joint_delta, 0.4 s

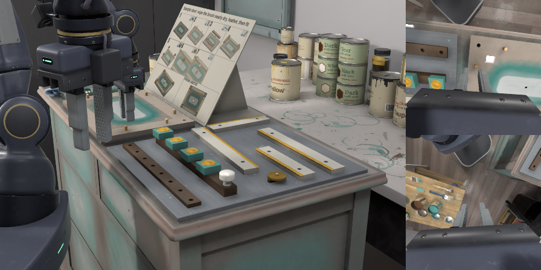R joints -12 2 13 92 -19 95 55, 352 -184 238, 0 0 -100, 50 86 0, 26. L joints 25 -15 -14 121 -22 62 7, 219 421 63, 0 0 -100, -61 79 0, 20. Torso joints 572. Base. Camera 587 -814 480, -14 93 -35, 99 14 -1

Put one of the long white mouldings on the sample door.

L479595592411514531757532 B500500500
